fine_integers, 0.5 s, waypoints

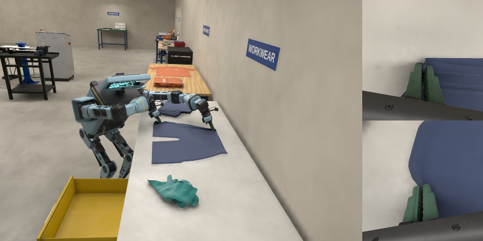R 411 191 818, 19 44 -88, 92 -40 0, 4. L 782 388 818, 39 26 -88, 55 -84 -1, 6. Base. Camera 1681 -1123 1614, -58 72 -39, 76 64 5
41115,19120,81778,-23465,-15399,-5934,411,78166,38768,81821,-27947,-8262,-6982,626,0,0,0

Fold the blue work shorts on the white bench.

41852,18400,83982,-23212,-15383,-5525,0,78330,38590,82522,-27974,-8254,-6955,671,0,-14,-1
